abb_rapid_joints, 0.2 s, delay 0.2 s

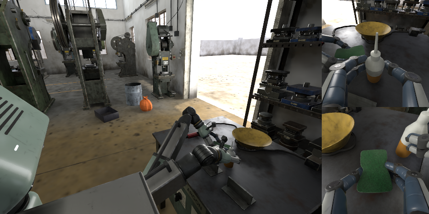R joints 56 114 184 -51 -106 161, 208 -726 24, -62 -41 -67, -56 83 0, 47, tips 0 -34 146, 12 30 147, -12 31 147. L joints -90 110 270 -17 -49 108, 102 -690 64, 22 -86 -45, -97 -24 0, 36, tips 0 26 145, 12 -26 146, -12 -28 146. Torso joints 130. Camera -293 -175 540, 85 -36 -37, -40 -92 -3
T_ROB_R: MoveAbsJ [55.9,114.3,183.7,-50.6,-106.4,161.5], vmax, fine, tool0;
T_ROB_R: g_MoveTo 46.9;
T_ROB_R: Set_thumb [0.0,-33.7,145.7];
T_ROB_R: Set_index [11.5,29.6,146.8];
T_ROB_R: Set_middle [-11.5,31.0,146.9];
T_ROB_L: MoveAbsJ [-90.1,110.0,269.9,-16.7,-48.9,107.8], vmax, fine, tool0;
T_ROB_L: g_MoveTo 36.1;
T_ROB_L: Set_thumb [0.0,26.1,145.5];
T_ROB_L: Set_index [11.5,-26.3,146.2];
T_ROB_L: Set_middle [-11.5,-27.8,146.5];
Set_torso [130.0];

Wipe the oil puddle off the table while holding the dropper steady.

T_ROB_R: MoveAbsJ [54.6,115.2,164.6,-51.1,-107.6,161.6], vmax, fine, tool0;
T_ROB_R: g_MoveTo 32.8;
T_ROB_R: Set_thumb [0.0,-30.7,145.6];
T_ROB_R: Set_index [11.5,26.8,146.2];
T_ROB_R: Set_middle [-11.5,28.8,145.9];
T_ROB_L: g_MoveTo 21.2;
T_ROB_L: Set_thumb [0.0,16.2,142.9];
T_ROB_L: Set_index [11.5,-19.9,144.6];
T_ROB_L: Set_middle [-11.5,-20.2,144.7];
